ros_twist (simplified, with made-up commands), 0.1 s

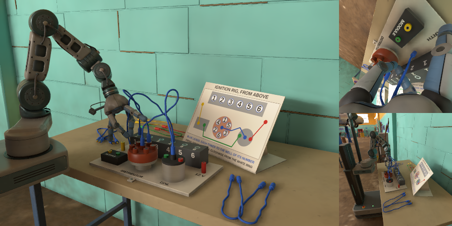R 392 -133 111, -1 -51 -86, 100 0 -1, 0, tips 0 -5 159, 123 0 139, 0 10 160, -124 0 138. Base. Camera -398 -1075 529, 71 65 -27, 67 -74 -2

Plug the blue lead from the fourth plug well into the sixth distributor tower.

twist: {linear: {x: -0.030, y: 0.122, z: -0.021}, angular: {x: 0.32, y: 0.03, z: 0.22}}
gripper: {position: 0.000}
thumb: {thumb_x: 0.000, thumb_y: 0.016, thumb_z: -0.011}
index: {index_x: -0.017, index_y: 0.000, index_z: 0.013}
middle: {middle_x: 0.000, middle_y: -0.025, middle_z: -0.015}
ring: {ring_x: 0.013, ring_y: 0.000, ring_z: 0.013}
cmd_vel: {linear: {x: 0.000, y: 0.000}, angular: {z: 0.00}}
